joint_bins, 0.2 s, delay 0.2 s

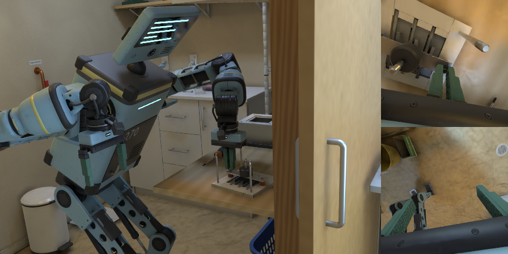R joints 109 104 -56 129 107 -105 39, 295 -467 172, 0 0 -100, -19 -98 0, 110. L joints 137 2 -111 85 -71 72 158, 489 -48 53, 0 0 -100, -99 17 0, 7. Torso joints 353. Base. Camera 913 -1279 542, -40 88 -26, 92 40 -7

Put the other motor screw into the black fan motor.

128 128 128 128 128 128 128 255 126 128 127 128 127 127 128 0 128 128 128 128
